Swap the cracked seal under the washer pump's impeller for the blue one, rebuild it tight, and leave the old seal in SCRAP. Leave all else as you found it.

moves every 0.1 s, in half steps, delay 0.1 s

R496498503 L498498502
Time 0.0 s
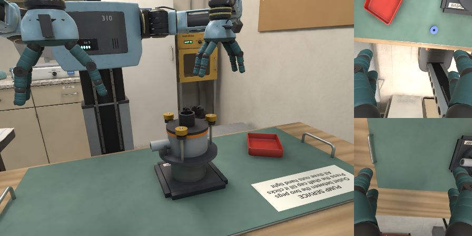C519 R445519355500600500593500536112t519434631i519566631m481566631r481434631e377467391 L527522421500600500407500464112t519566631i519434631m481434631r481566631e548482493

B502500494
B507500479
B514500461
R497504494 L495500495 B518499448
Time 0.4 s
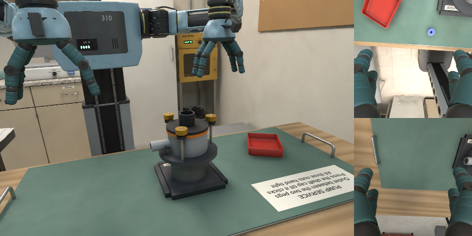C519 R438519352500600500595500531112t519434631i519566631m481566631r481434631e372467391 L524522413499600500405499469112t519566631i519434631m481434631r481566631e548482483

B520499445
B517499451
B512500466
hold
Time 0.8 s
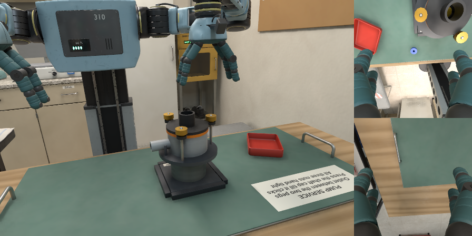C519 R419520341500600501599500517112t519434631i519566631m481566631r481434631e360467391 L513522390500600501401500483112t519566631i519434631m481434631r481566631e548482458

hold
hold
hold
hold
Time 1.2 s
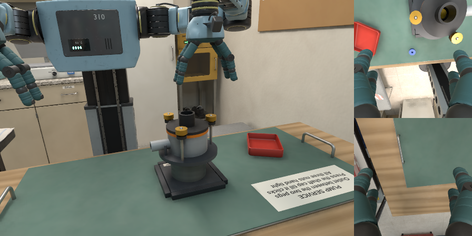C519 R420519343500600500599500517112t519434631i519566631m481566631r481434631e360467391 L514521392499600500401499483112t519566631i519434631m481434631r481566631e548482458

R495502497
hold
hold
hold
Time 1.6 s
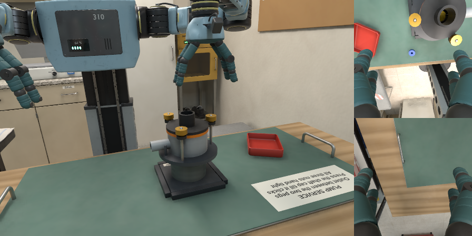C519 R419519342500600500599500517112t519434631i519566631m481566631r481434631e360467391 L513522391500600500401500483112t519566631i519434631m481434631r481566631e547482458

hold
hold
hold
hold
